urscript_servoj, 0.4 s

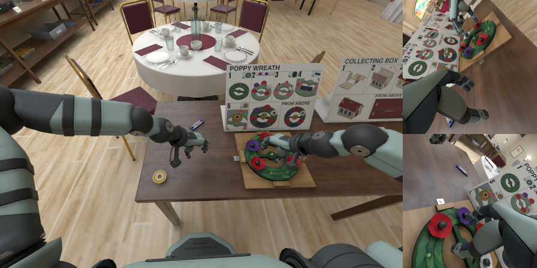R joints 131 80 51 131 53 9 -66, 417 -279 99, -1 2 -100, 92 40 0, 50, tips 13 8 105, 20 70 105, 6 71 106, -8 34 55. L joints 122 25 52 117 23 1 -63, 436 -4 98, 1 0 -100, -43 90 -1, 50, tips 12 -8 105, 20 -70 105, 6 -71 105, -8 -34 56. Torso joints 677. Base. Camera 124 -10 604, 62 -3 -78, -5 -100 0
servoj([2.2920, 1.4024, 0.8886, 2.2863, 0.9309, 0.1557, -1.1488]) # right
rq_move(98) # right
set_thumb([0.013, 0.008, 0.105]) # right
set_index([0.020, 0.070, 0.105]) # right
set_middle([0.006, 0.071, 0.106]) # right
set_ring([-0.008, 0.034, 0.055]) # right
servoj([2.1238, 0.4286, 0.9074, 2.0335, 0.3937, 0.0121, -1.1045]) # left
rq_move(98) # left
set_thumb([0.012, -0.008, 0.105]) # left
set_index([0.020, -0.070, 0.105]) # left
set_middle([0.006, -0.071, 0.105]) # left
set_ring([-0.008, -0.034, 0.056]) # left
set_torso([0.677])
set_base([0.000, 0.000, 0.0000])

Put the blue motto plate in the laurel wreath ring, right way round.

servoj([2.3016, 1.4242, 0.8916, 2.2982, 0.9424, 0.1545, -1.1549]) # right
rq_move(99) # right
set_thumb([0.013, 0.008, 0.104]) # right
set_index([0.020, 0.071, 0.105]) # right
set_middle([0.006, 0.070, 0.106]) # right
servoj([2.1318, 0.4260, 0.9120, 2.0473, 0.3997, 0.0218, -1.0927]) # left
rq_move(97) # left
set_thumb([0.012, -0.008, 0.104]) # left
set_index([0.020, -0.070, 0.106]) # left
set_ring([-0.008, -0.034, 0.055]) # left
set_base([0.037, 0.022, 0.1379])
